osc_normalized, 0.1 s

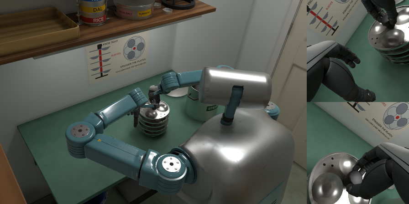R 555 -80 180, 0 1 -100, 97 -24 0, 29, tips 14 25 124, 21 68 125, 4 69 125. L 510 79 192, 0 1 -100, -94 34 0, 70, tips 15 -5 124, 21 -89 126, 4 -89 125. Base. Camera -270 620 1042, 60 -51 -62, -61 -79 6

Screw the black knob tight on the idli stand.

[0.003, 0.002, 0.010, 0.000, 0.000, 0.000, 0.69, -0.008, -0.026, -0.001, -0.001, 0.018, 0.000, 0.000, 0.006, -0.006, 0.000, 0.000, 0.000, 0.000, 0.000, 0.000, -0.45, 0.000, 0.000, 0.000, 0.000, 0.000, 0.000, 0.000, 0.000, 0.000, 0.000, 0.000, 0.000]
